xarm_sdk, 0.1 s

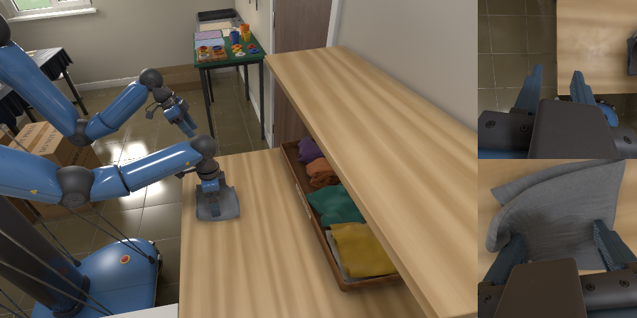R 595 -31 15, 0 0 -100, 0 -100 0, 93. L 544 227 136, 42 -7 -91, -18 -98 0, 39. Base. Camera 645 -606 668, 6 76 -65, 99 -14 -8
right.set_servo_cartesian([595.4, -30.5, 15.3, 179.8, -0.1, 0.1])
right.set_gripper_position(840)
left.set_servo_cartesian([544.4, 226.8, 135.6, -179.8, -25.0, -10.3])
left.set_gripper_position(355)
base.move(0.0, 0.0, 0.0)

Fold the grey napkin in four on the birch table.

right.set_servo_cartesian([594.6, -26.5, 13.0, 180.0, 0.0, 0.2])
right.set_gripper_position(843)
left.set_servo_cartesian([545.0, 226.9, 135.2, -179.8, -24.9, -10.3])
base.move(0.1, 0.0, 0.0)
